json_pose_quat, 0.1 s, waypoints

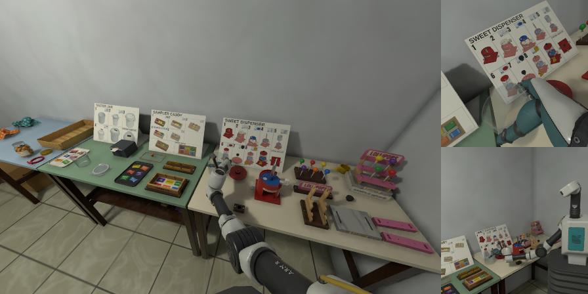R 734 -197 83, 84 22 -50, 26 -97 0, 96, tips 16 -15 122, 21 107 124, 4 104 125, -13 100 121, -27 96 106. Base. Camera 90 -26 681, 78 -22 -59, -27 -96 1
{"arm": {"position": [0.734, -0.197, 0.083], "rotation": [0.064, -0.857, -0.112, -0.498], "gripper": 0.096, "thumb": [0.016, -0.015, 0.122], "index": [0.021, 0.107, 0.124], "middle": [0.004, 0.104, 0.125], "ring": [-0.013, 0.100, 0.121], "little": [-0.027, 0.096, 0.106]}, "base": [0.000, 0.000, 0.000]}

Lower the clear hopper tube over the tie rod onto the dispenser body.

{"arm": {"rotation": [0.068, -0.860, -0.114, -0.493], "gripper": 0.090, "thumb": [0.014, 0.007, 0.126], "index": [0.021, 0.092, 0.128], "middle": [0.004, 0.092, 0.125], "ring": [-0.012, 0.095, 0.122], "little": [-0.028, 0.099, 0.105]}}
